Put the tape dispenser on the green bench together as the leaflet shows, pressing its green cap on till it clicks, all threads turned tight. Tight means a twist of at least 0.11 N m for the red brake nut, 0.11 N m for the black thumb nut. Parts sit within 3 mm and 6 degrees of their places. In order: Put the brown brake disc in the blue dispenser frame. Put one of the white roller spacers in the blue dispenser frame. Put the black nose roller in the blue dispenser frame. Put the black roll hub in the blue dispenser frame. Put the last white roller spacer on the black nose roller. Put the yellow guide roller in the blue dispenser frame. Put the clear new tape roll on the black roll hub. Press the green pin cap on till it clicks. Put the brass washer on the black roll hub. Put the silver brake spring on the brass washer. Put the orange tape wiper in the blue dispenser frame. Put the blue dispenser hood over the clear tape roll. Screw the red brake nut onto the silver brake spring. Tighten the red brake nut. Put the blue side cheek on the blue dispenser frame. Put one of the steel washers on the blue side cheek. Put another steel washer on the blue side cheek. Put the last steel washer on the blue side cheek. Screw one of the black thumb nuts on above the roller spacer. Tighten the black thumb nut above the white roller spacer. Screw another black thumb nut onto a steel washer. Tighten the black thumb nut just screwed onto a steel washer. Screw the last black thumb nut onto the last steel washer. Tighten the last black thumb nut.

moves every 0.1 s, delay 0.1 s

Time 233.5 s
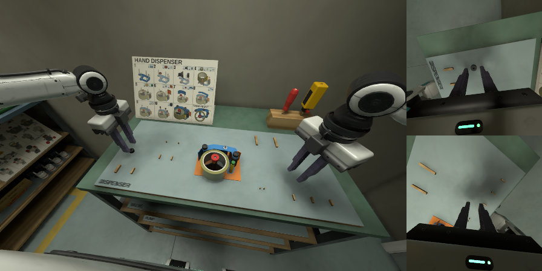C546 R571596301500600499530499405027e627533253 L425606336500600500514500599036e379527278 E508545

hold
hold
L499506500
L499511499
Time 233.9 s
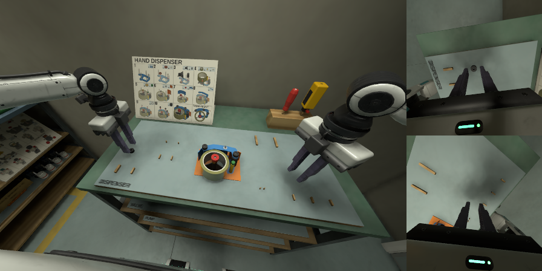C546 R570596301500600499530499405027e627533253 L425607336500600500514500599036e378527278 E508545

L499512499
L500509500
hold
L500501500
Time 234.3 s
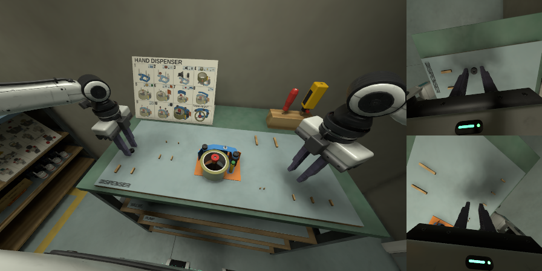C546 R570596301500600499530499405027e627533253 L425611336500600499514501599036e378528278 E508545

L500500500500500500473
hold
hold
hold
hold
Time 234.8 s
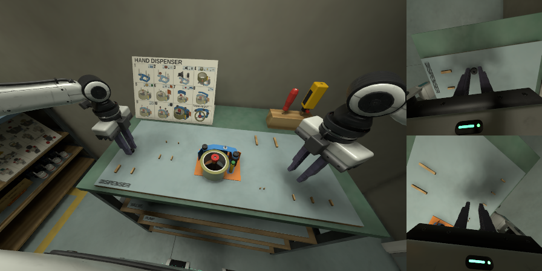C546 R570596301500600499530499405027e627533253 L425611336500600499514501599017e378528278 E508545

hold
L500499500
L502491500
L507482499
L522479498
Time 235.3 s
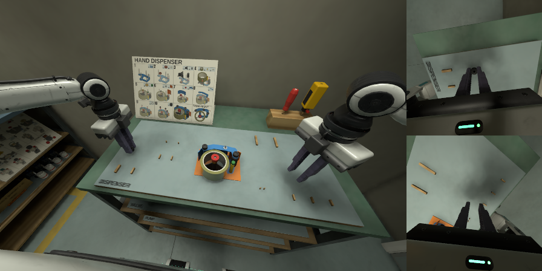C546 R571596301500600499530499405027e627533253 L426607335500600500514500599018e379527278 E508545

L537479497e515487515
L546482497e522486521
L551485496e527486523
L553486496
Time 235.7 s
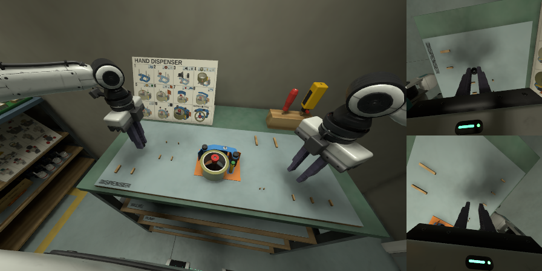C546 R570596301500600499530499405027e627533253 L442600334500600500514501599018e385523284 E508545

L553486496
L553486496
L553487496
L554486496e539488517
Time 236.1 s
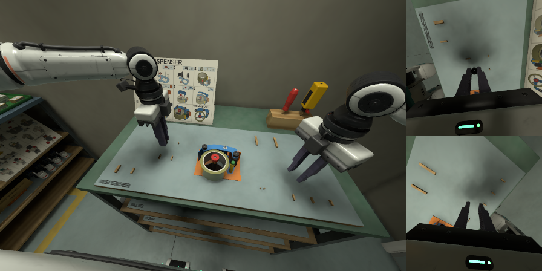C546 R570596301500600499530499405027e627533253 L469593332499600499514501599018e404517297 E508545

L553486496e543487515
L553487496
L553489496
L554493496
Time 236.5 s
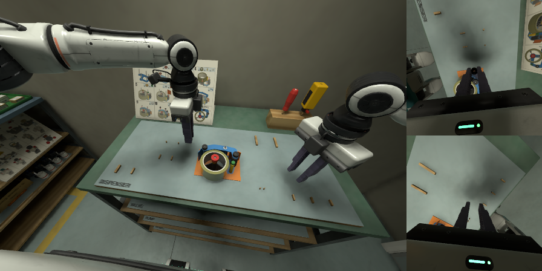C546 R570596301500600499530499405027e627533253 L490588331499600499514501599018e418514302 E508545

L554498496
L552503496e547502503
L546508496e542503500
L531511498
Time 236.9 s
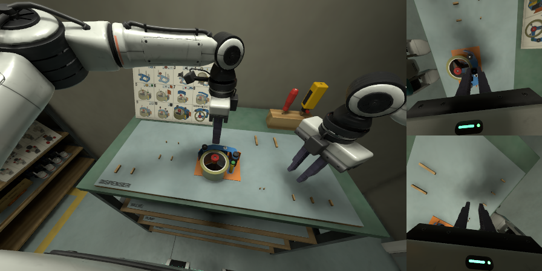C546 R570596301500600499530499405027e627533253 L515588329499600499514501599018e445514305 E508545

L515511500
L505508500
L501505500
L500503500
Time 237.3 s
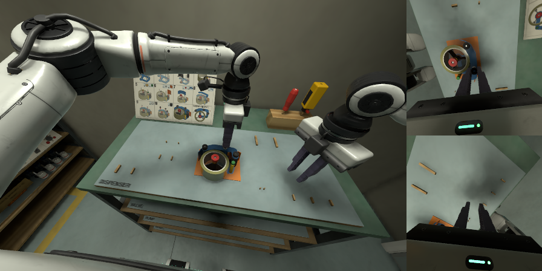C546 R570596301500600499530499405027e627533253 L519592329500600499513501599018e449516305 E508545

hold
hold
hold
L499503500
L499506500
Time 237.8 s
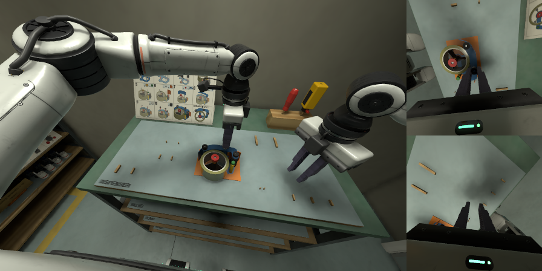C546 R570596301500600499530499405027e627533253 L519593329500600499514501599018e448517305 E508545

L499507500
L500507500
hold
hold
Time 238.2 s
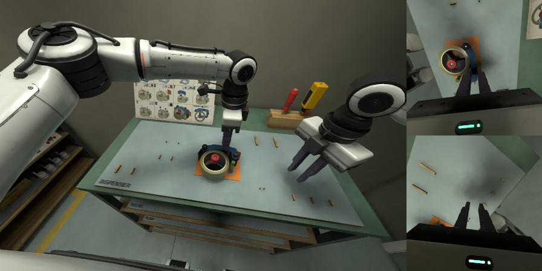C546 R571596301500600499530499405027e627533253 L519595329500600500514500599018e448518306 E508545

L500501500500522500500
L500501500500545500500e499504501
L500501500500552500500
L500501500500552500500
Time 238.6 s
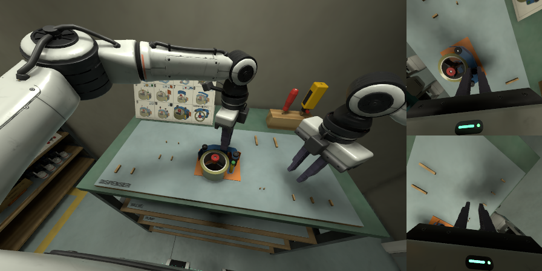C546 R571596301500600499530499405027e627533253 L519595329500600500554500584018e448519306 E508545

L500501500500552500500e499505501
L500501500500552500500
L499502500500552501500
L499502500500552501500
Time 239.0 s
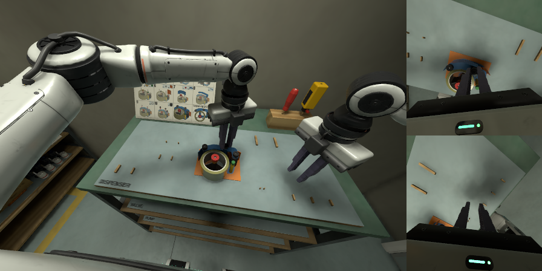C546 R570596301500600499530499405027e627533253 L519595329500600500599500510018e447522307 E508545

L499502500500552500500e500503501
L499502500500552500500
L499502500500552501500
L499502500500552501500
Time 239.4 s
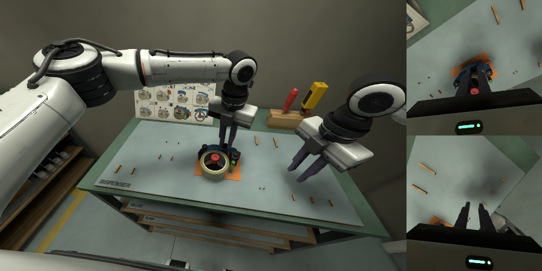C546 R570596301500600499530499405027e627533253 L519595329500600500577500436018e447524307 E508545

L499502500500552500500e500503501
L499502500500552500500
L499502500500553501500
L499502500500553501500e500503500
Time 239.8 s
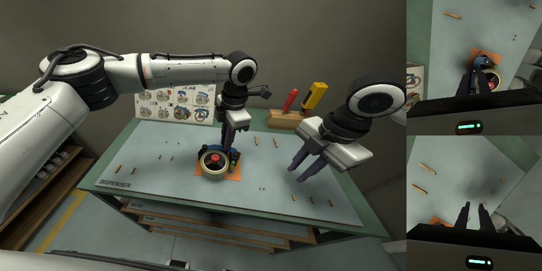C546 R570596301500600499530499405027e627533253 L519595329500600500517500401018e447526307 E508545

L499502500500552500500
L499502501500552500500
L499502501500552500500e500504501
L499502501500552500500
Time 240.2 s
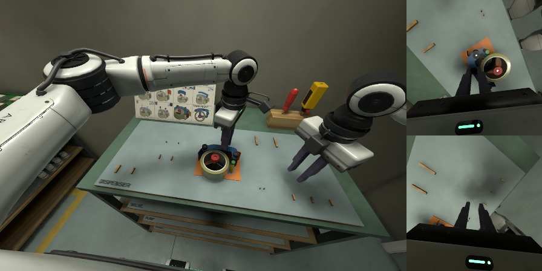C546 R571596301500600499530499405027e627533253 L519595329500600500441500419018e447528308 E508545

L499502501501552500500
L499502501501552500500e497501500
L499502501500552500500
L499502501500552500500
